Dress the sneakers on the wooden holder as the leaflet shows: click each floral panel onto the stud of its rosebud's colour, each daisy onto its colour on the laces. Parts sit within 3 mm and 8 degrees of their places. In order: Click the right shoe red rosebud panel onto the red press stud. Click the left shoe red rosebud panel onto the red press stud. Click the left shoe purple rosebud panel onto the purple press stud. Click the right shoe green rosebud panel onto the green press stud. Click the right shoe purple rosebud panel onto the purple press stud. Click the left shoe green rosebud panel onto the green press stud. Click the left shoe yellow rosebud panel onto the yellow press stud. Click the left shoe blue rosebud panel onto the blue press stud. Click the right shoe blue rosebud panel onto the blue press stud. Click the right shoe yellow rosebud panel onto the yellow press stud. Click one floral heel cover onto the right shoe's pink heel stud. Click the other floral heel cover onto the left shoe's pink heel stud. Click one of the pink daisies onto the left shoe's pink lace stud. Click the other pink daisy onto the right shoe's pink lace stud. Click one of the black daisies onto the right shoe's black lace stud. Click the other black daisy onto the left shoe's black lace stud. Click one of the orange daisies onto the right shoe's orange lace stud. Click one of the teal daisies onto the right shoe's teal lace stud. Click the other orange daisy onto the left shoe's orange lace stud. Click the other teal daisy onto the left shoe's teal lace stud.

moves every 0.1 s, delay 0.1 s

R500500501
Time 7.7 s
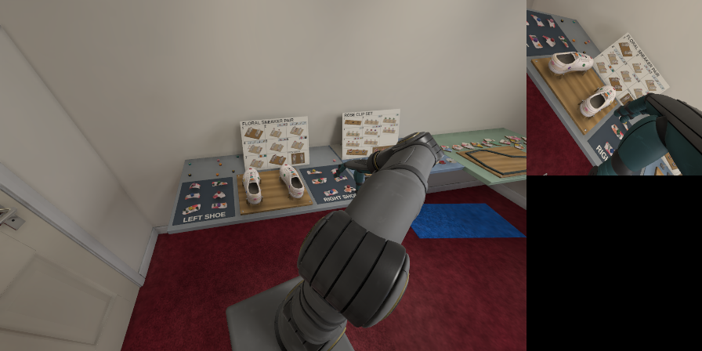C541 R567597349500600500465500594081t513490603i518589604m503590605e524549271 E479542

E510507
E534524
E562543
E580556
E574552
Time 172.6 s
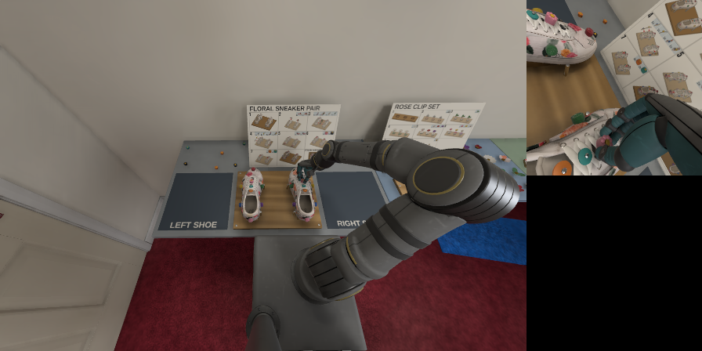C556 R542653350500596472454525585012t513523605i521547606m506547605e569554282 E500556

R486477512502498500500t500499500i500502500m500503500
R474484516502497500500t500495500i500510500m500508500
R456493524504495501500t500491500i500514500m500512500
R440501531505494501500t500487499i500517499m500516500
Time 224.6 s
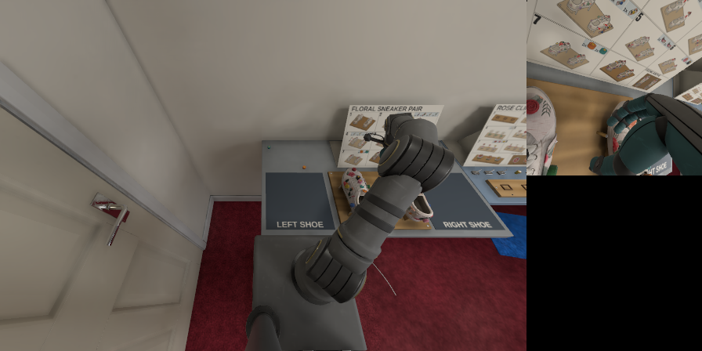C556 R620645360495588453565539565042t512512604i520566605m505567605e570565300 E500556

R445504522506450525500
R445505521510450523500
R443507521516450520500
R441509521521451517500
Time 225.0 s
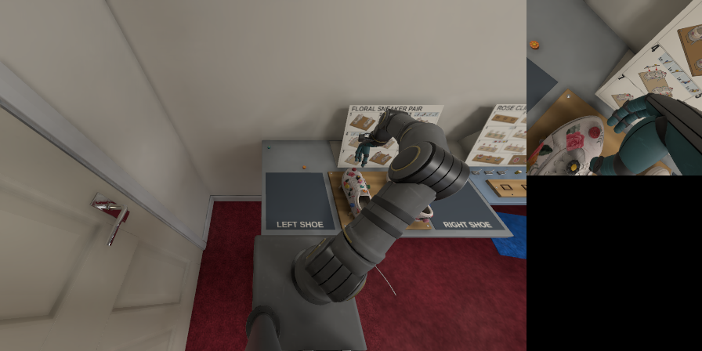C556 R599647368498589455499545589042t512512604i520567605m505567605e577567296 E500556

R436512523525452514500
R433516524528455511500
R431524525527463508500e522524499
R433532525524472505500
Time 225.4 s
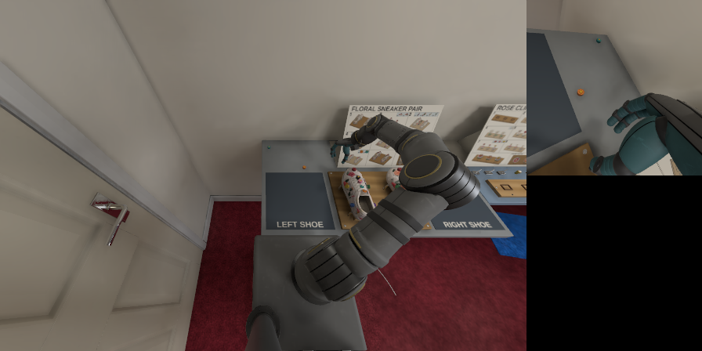C556 R578651376501598482445516582042t512512604i520567605m505567605e584572294 E500556

R442541522516483503500
R455545518
R471543511
R484536506
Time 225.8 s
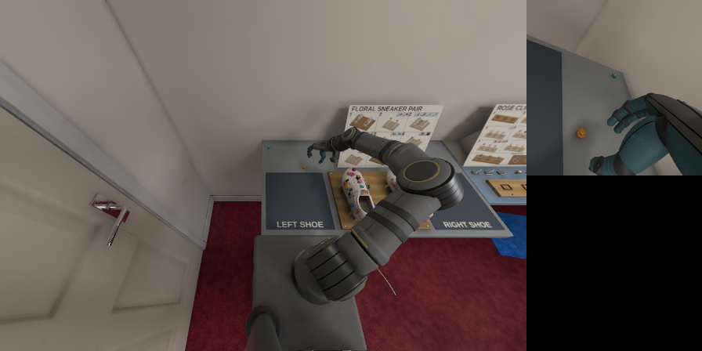C556 R559665384500600499429501571042t512512604i520567605m505567605e586581301 E500556

R493522503501500500500
R498511501
hold
hold
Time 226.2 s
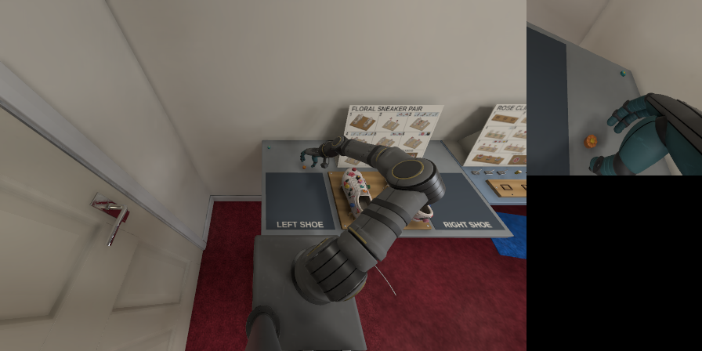C556 R556672385500600500429500571042t512512604i520567605m505567605e586584303 E500556

hold
R498505501500498500500t500504500i500498500m500498500
R495511502500496500500t500506500i500496500m500495500
R493518502500495500500i500495500
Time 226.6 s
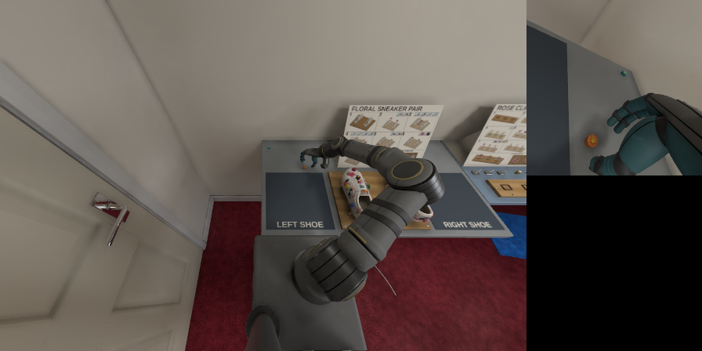C556 R556674385500600500428500569038t513514604i520565605m505565605e586586303 E500556

R493520502500495500500t500505500i500495500m500495500
R496518502t500504500i500496500m500495500
R498514501t500504500i500496500
R500509500t500504500i500496500m500495500
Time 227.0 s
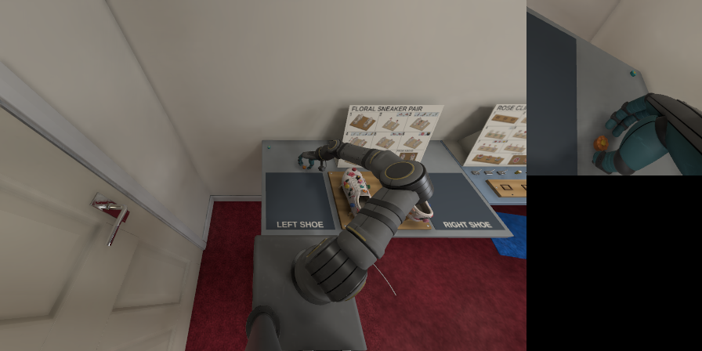C556 R554680386500600500425500566027t513519604i520560605m505559605e586591306 E500556

R500504500t500504500i500496500m500495500
Rt500504500i500496500
Rt500504500i500496500m500495500
Rt500504500i500496500m500495500
